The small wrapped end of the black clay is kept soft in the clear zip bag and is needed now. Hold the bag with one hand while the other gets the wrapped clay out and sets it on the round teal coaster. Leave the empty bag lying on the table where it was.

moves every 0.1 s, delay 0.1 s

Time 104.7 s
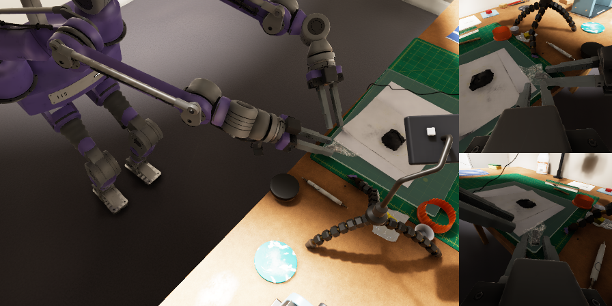C554 R562685390592539497496500400027e410635427 L566679401521557421403500474017e460617491

R486496500
R483494500
R482493499
R485494499
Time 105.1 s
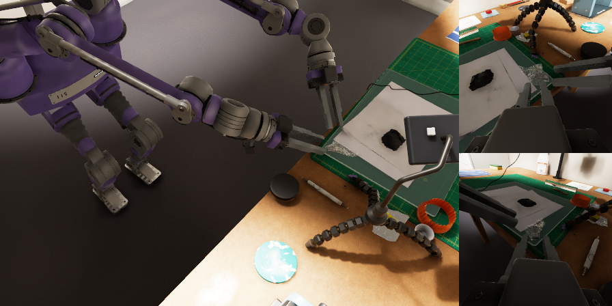C554 R557683390592539497496500400027e407626427 L566679401521557421403500474017e460618491

R490496499
R496498500
hold
hold
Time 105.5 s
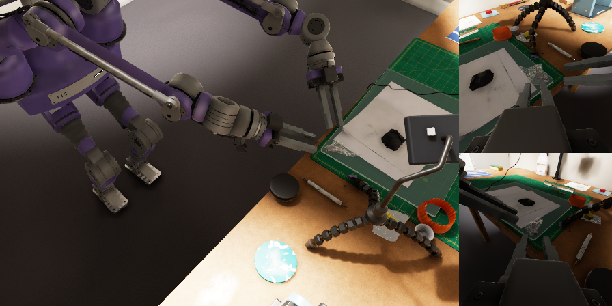C554 R552681390592539497496500400027e404621427 L566679401521557421403500474017e460617491

hold
R500500500 L500502496
L500505491500501500497
L500508486500502500500
L501510484500503500500
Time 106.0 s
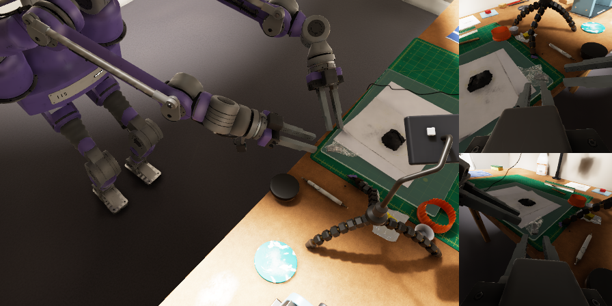C554 R552681390592539497496500400027e404621427 L566680399521557421403500475017e461619490

L501510486
L500510490
L500509495
L500508498500500500497
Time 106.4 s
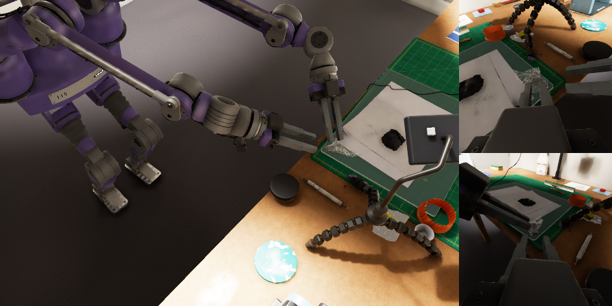C554 R552681390592539497496500400027e404621427 L566683394519557420403500477014e463626488

L501506499
L500504500
hold
hold
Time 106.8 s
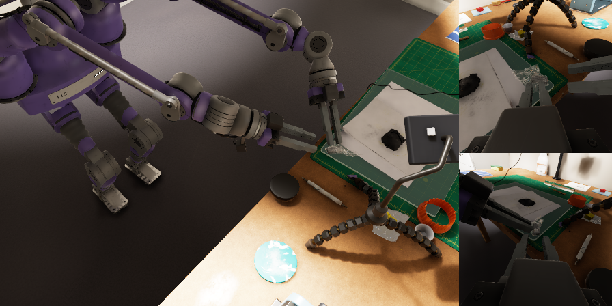C554 R552681390592539497496500400027e404621427 L566686393519557420403500477011e463627487

L501503500501500500494
hold
hold
L500503499500500500504
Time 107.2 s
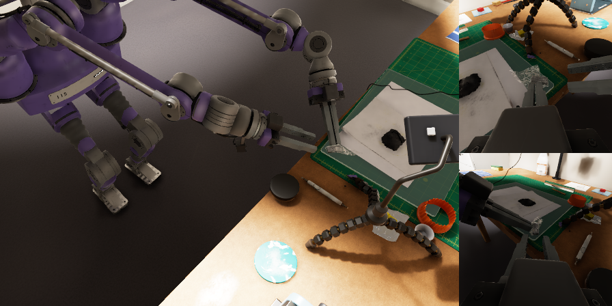C554 R552681390592539497496500400027e404621427 L566686393519557420403500477002e463627487

hold
hold
L500503499501500501495
hold
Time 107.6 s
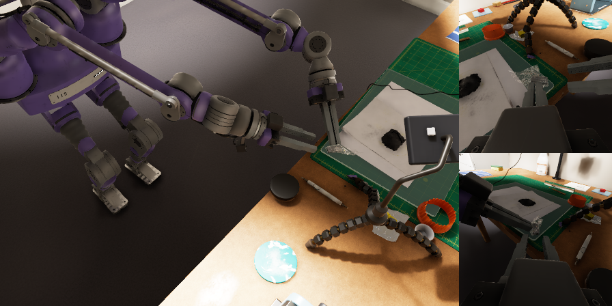C554 R552681390592539497496500400027e404621427 L566686393519557420403500477002e463627487

hold
hold
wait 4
L500501499
L500498499
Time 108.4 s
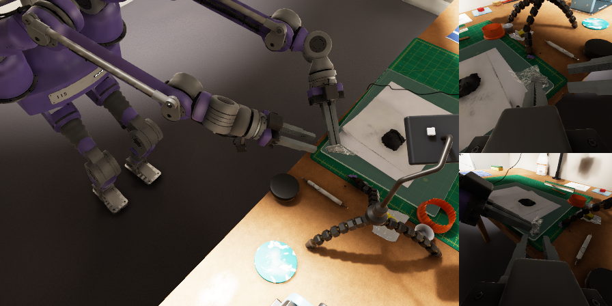C554 R552681390592539497496500400027e404621427 L566686393519557420403500477001e463627487

L500496499
L500493499
L500493499
L500495500
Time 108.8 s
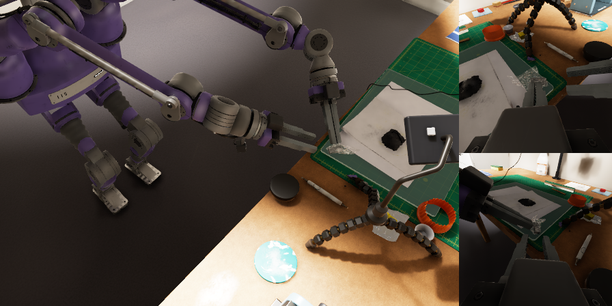C554 R552681390592539497496500400027e404621427 L566684393519557420403500477001e463627487

L500497500
hold
hold
hold
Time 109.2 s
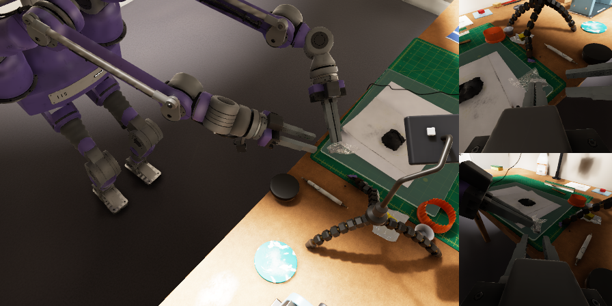C554 R552681390592539497496500400027e404621427 L566683393519557420403500477001e463626487

hold
L500499500
L500497500
L500495499
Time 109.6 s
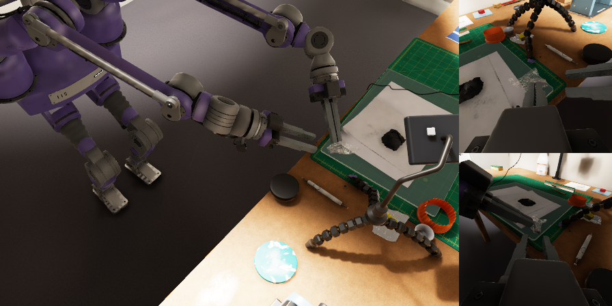C554 R552681390592539497496500400027e404621427 L566682393519557420403500477001e463626487

L500493499500499500500
L500492498
L501492498500498500500
L501492498
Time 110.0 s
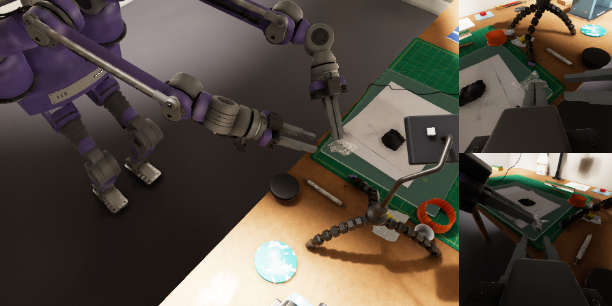C554 R552681390592539497496500400027e404621427 L566679392520557421403500476001e462625487

L500492499500499500500
L500494499
L500496499
hold
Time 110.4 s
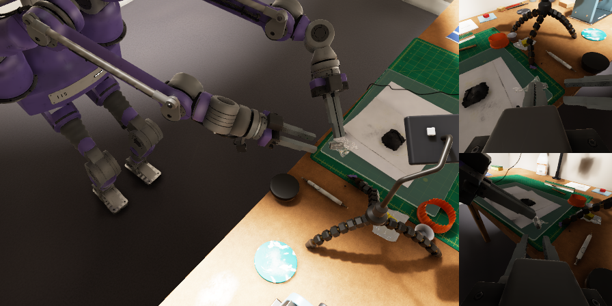C554 R552681390592539497496500400027e404621427 L567676392521558421403500474001e462624487

hold
hold
hold
L500500500500499500500
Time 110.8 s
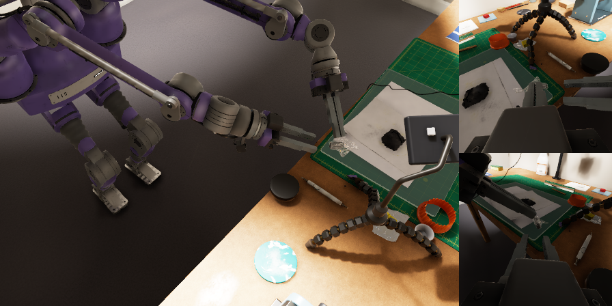C554 R552681390592539497496500400027e404621427 L567676391521558421403500474001e462624487

R500500500499499500500
R501498500496498499500 L499499500
R503497499493497497500 L499497501
R504496499489495496500 L499495501
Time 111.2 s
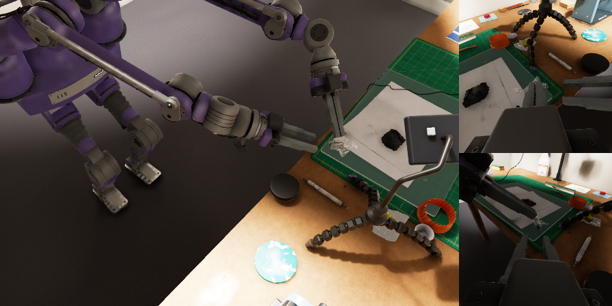C554 R552680390593538497498496400027e404621427 L566676392522558421404500474001e461623487

R505494499486494495497 L499494502
R505493499485493494500 L498494502
R505494499485493494500 L498495502
R505494499485493494500 L499497501
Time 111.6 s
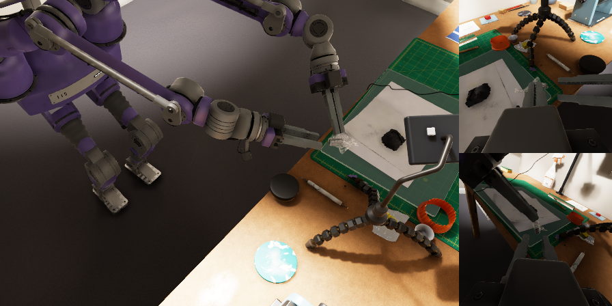C554 R554678390595530499507476403024e404623426 L566673392522558421404500474001e460621488

R505495500487494495500
R503496500491496496500 L500499500
R501498500495498498500
R500499500498499499500
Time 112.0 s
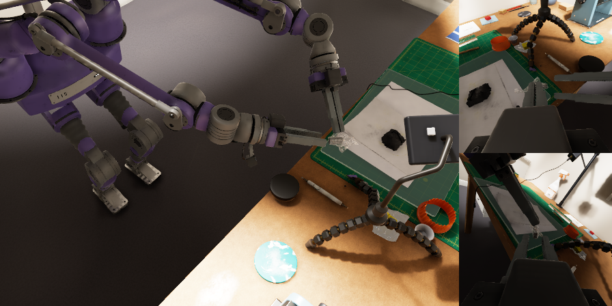C554 R556676390597524502511460409024e405625425 L566673392522558421404500474001e460620488

hold
hold
R503501500501499500500
R505501500501498501500
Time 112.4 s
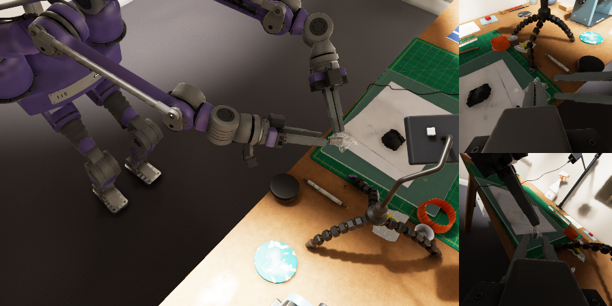C554 R556676390597523502512459410024e405626425 L565673392522558421404500474001e460620488

R509501500501497501500
R511501501502497500497
R512501501502498500500
R511501501
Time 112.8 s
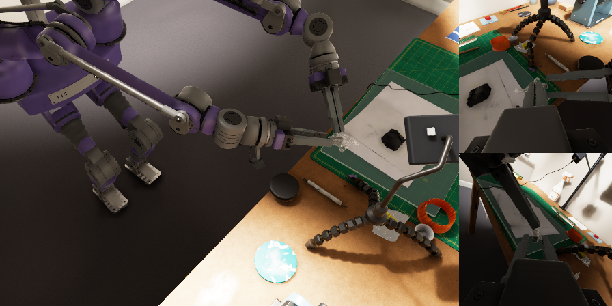C554 R560676390597524507516461409024e407631424 L565673392522558421404500474001e460620488

R508501502500499500496
R505501501
hold
R501500500500500500497
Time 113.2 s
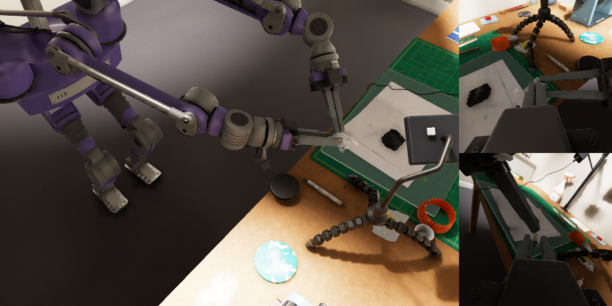C554 R564677390597524508517461409020e409638424 L565673392522558421404500474001e460620488

hold
R500500500500500500497
hold
R500500500500500500497
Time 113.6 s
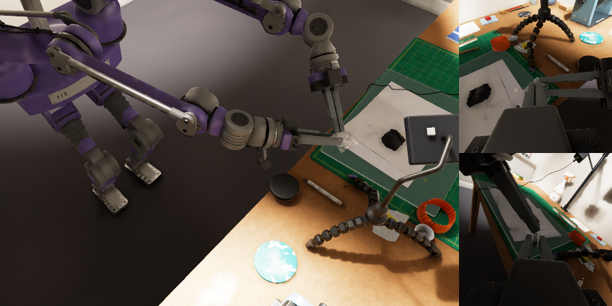C554 R564677390597524508517461409014e409638424 L565673392522558421404500474001e460620488

hold
hold
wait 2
R500501499
R500503498
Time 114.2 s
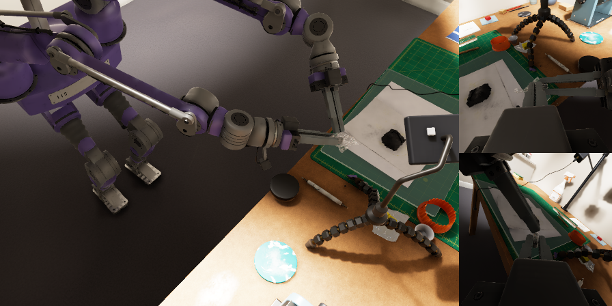C554 R564677390597524508517461409011e409638424 L565673392522558421404500474001e460620488

R500505498
R500505498
R499505498500500500497
R499505498500500500509
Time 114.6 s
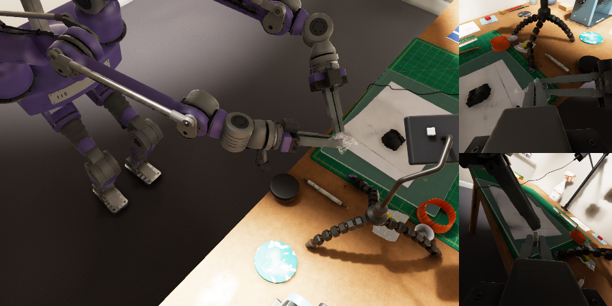C554 R564678390597524508517461409011e410640424 L565673392521558421404500474001e460620488

R500504498
R500503498
R500501499500501500490
hold
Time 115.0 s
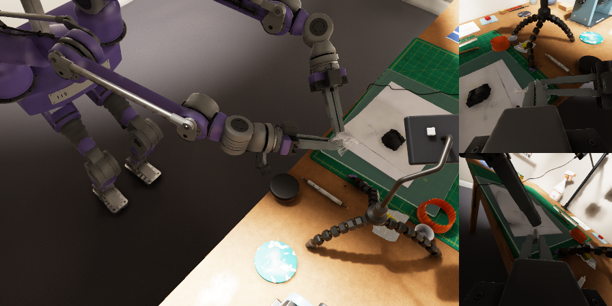C554 R564680389597524508517461409011e410641424 L565673392521558421404500474001e460620488

R500500501500500500508
hold
hold
hold
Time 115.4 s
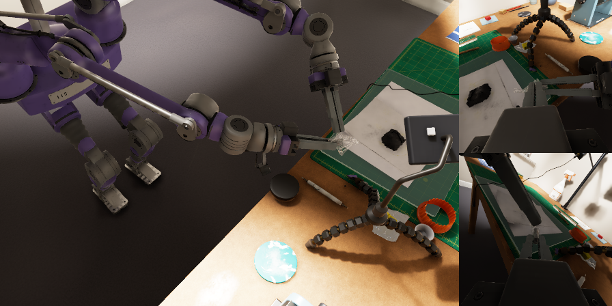C554 R564680389597524508517461409010e410641424 L566673392522558421404500474001e460620488

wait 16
R500500500500500500510
hold
R500500500500500500504
hold
R500502499
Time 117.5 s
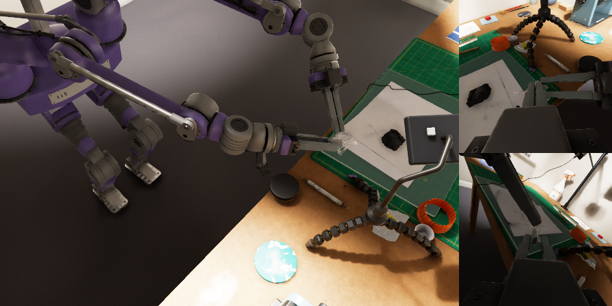C554 R564680389597524508517461409020e410641424 L565673392522558421404500474001e460620488

R501504499
R501504498500500500497
R501502499
R501501499500500500497
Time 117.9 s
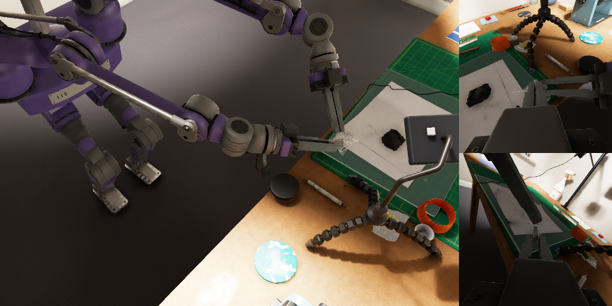C554 R564681389597524508517461409011e410643424 L565673392522558421404500474001e460620488

hold
R500501500
hold
hold
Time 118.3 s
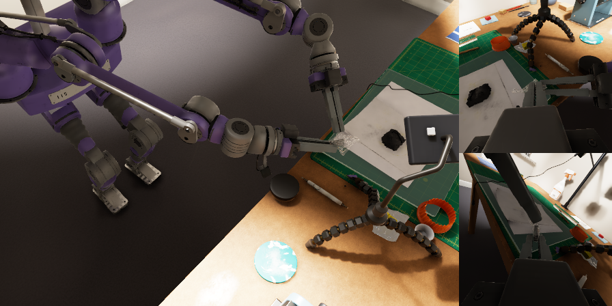C554 R564682388597524508517461409010e410643423 L565673392522558421404500474001e460620488

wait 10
L499501499
hold
L498502497
L497503496
L497504496
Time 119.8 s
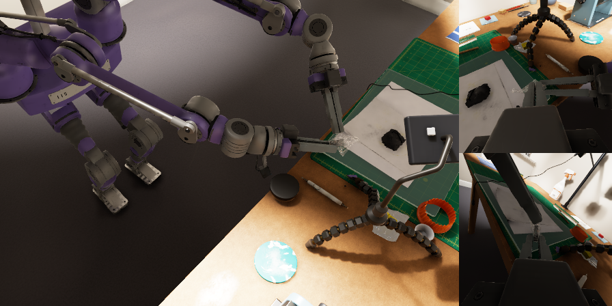C554 R564682388597524508517461409010e410643423 L565673392522558421404500474001e460620488

L497504496
L498504496
L498504497
L498504498
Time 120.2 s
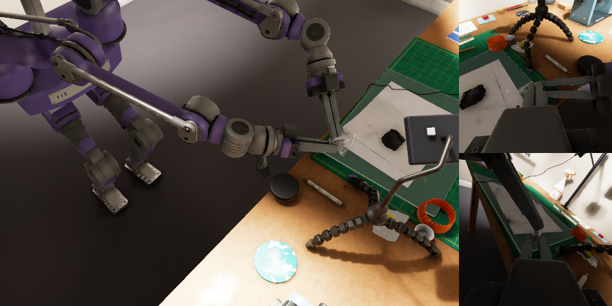C554 R564682388597524508517461409010e410643423 L564675390522557421404500474001e459620487

L499503498
L499503498
L500503498
L500503498
